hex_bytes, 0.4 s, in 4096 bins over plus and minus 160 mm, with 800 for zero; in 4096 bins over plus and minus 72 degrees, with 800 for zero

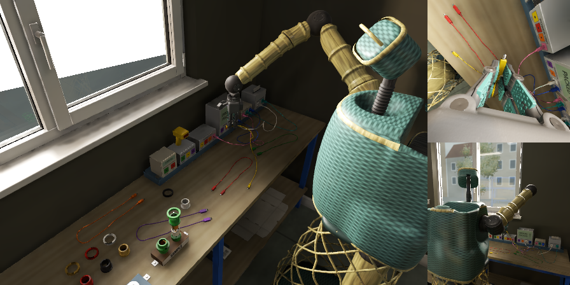R 105 902 1390, 1 100 -1, -8 1 100, 11. Camera 1162, 0 59 81, 100 -1 0

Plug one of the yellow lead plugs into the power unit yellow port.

A3789FCA77FE7F8AC6FFF
